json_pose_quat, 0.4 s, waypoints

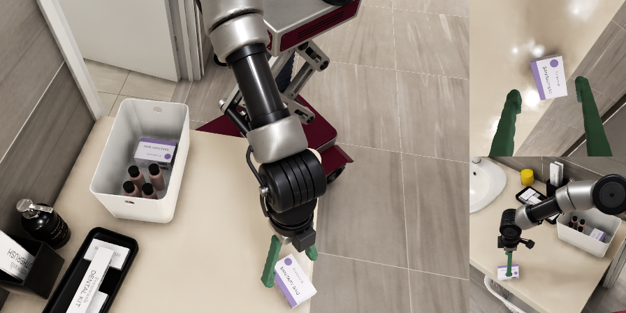R 429 592 80, 1 19 -98, -100 7 1, 85. Camera 644 715 794, -31 -45 -83, -83 56 0
{"arm": {"position": [0.429, 0.592, 0.080], "rotation": [0.066, -0.679, 0.728, 0.067], "gripper": 0.085}}

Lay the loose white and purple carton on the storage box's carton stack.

{"arm": {"position": [0.425, 0.603, 0.045], "rotation": [0.068, -0.679, 0.727, 0.069], "gripper": 0.081}}
